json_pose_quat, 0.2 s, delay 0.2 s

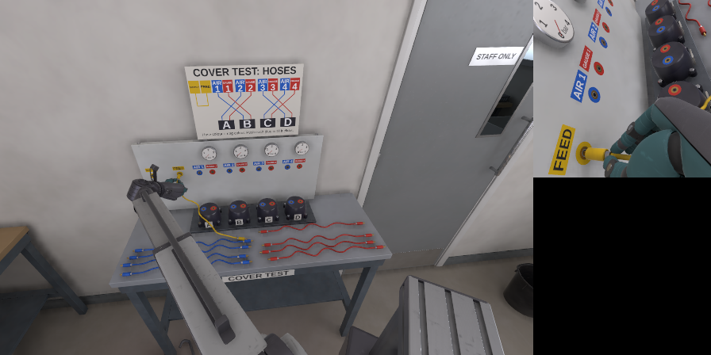R 735 -511 1061, 65 -69 -32, -74 -47 -49, 10, tips 22 42 121, 22 60 122, 4 74 123, -11 72 119, -28 73 108. Base. Head -64 35. Camera -9 90 1696, 35 -74 -58, -90 -43 0
{"arm": {"position": [0.735, -0.511, 1.061], "rotation": [0.077, 0.634, -0.510, 0.577], "gripper": 0.010, "thumb": [0.022, 0.042, 0.121], "index": [0.022, 0.060, 0.122], "middle": [0.004, 0.074, 0.123], "ring": [-0.011, 0.072, 0.119], "little": [-0.028, 0.073, 0.108]}, "base": [0.000, 0.000, 0.000], "head": [-1.123, 0.615]}

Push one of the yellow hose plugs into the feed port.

{"arm": {"position": [0.737, -0.516, 1.063], "rotation": [0.077, 0.634, -0.511, 0.575], "gripper": 0.000, "thumb": [0.022, 0.045, 0.120], "index": [0.021, 0.050, 0.120], "middle": [0.004, 0.073, 0.122], "ring": [-0.013, 0.074, 0.119], "little": [-0.028, 0.076, 0.108]}}
